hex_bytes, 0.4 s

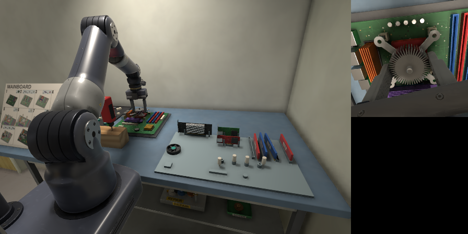R -237 360 912, 0 100 1, 100 0 -7, 58. Base. Camera 424, -3 42 91, 100 7 0

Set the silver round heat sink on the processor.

80681385181C8047FE903800800800
